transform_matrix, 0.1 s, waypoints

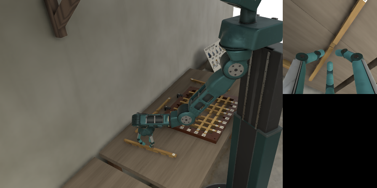R 416 -299 60, -1 -1 -100, 79 61 -1, 35, tips 0 -26 153, 23 13 153, -22 13 152. Base. Camera 772 709 1072, -28 -80 -52, -91 40 -12
matrix: -0.612 0.791 -0.008 0.416 0.791 0.612 -0.006 -0.299 0.000 -0.009 -1.000 0.060; gripper: 0.035; thumb: 0.000 -0.026 0.153; index: 0.023 0.013 0.153; middle: -0.022 0.013 0.152
base: 0.000 0.000 0.000

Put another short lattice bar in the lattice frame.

matrix: -0.607 0.795 -0.003 0.417 0.795 0.607 -0.003 -0.297 -0.001 -0.004 -1.000 0.056; gripper: 0.036; index: 0.022 0.013 0.152; middle: -0.023 0.013 0.152
base: 0.000 0.000 0.001
